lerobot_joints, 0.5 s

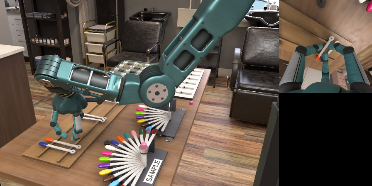R joints -12 29 77 -42 -114 -81, 535 22 956, 8 -1 -100, 19 98 1, 20, tips 0 -19 152, 16 9 152, -16 9 152. Torso joints 790. Base. Camera 208 641 1401, 16 -90 -42, -98 -18 0
{"j1.pos": -11.7, "j2.pos": 29.4, "j3.pos": 77.4, "j4.pos": -41.8, "j5.pos": -113.5, "j6.pos": -80.8, "grip.pos": 14, "thumb_x.pos": 0.0, "thumb_y.pos": -18.8, "thumb_z.pos": 152.4, "index_x.pos": 15.8, "index_y.pos": 9.1, "index_z.pos": 152.4, "middle_x.pos": -15.7, "middle_y.pos": 9.0, "middle_z.pos": 152.1, "t1.pos": 790.3, "forward.pos": 0.0, "left.pos": 0.0, "turn_left.pos": 0.0}

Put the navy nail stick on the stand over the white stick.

{"j1.pos": -13.9, "j2.pos": 41.9, "j3.pos": 51.5, "j4.pos": -38.4, "j5.pos": -108.0, "j6.pos": -73.8, "grip.pos": 14, "thumb_x.pos": 0.0, "thumb_y.pos": -18.7, "thumb_z.pos": 152.5, "index_x.pos": 16.1, "index_y.pos": 9.3, "index_z.pos": 152.5, "middle_x.pos": -16.0, "middle_y.pos": 9.2, "middle_z.pos": 152.3, "t1.pos": 790.3, "forward.pos": -0.3, "left.pos": 0.0, "turn_left.pos": 0.0}
